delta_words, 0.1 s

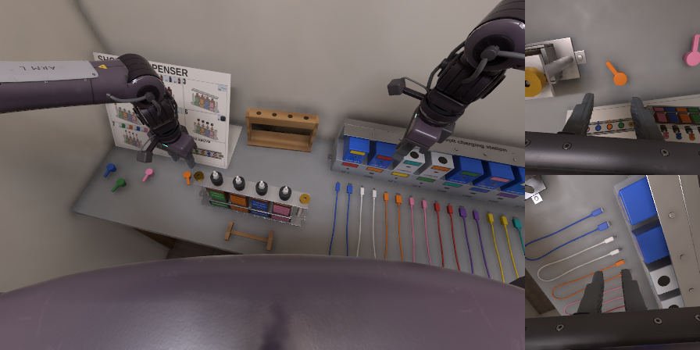R 328 452 313, 0 100 0, 54 0 84, 22. L -232 572 362, 0 100 1, -90 0 44, 46. Base. Camera 679, 0 88 48, 100 0 0

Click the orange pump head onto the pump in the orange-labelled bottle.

R right 0 L left 5 down 27 away 5 ccw 23 B500500500
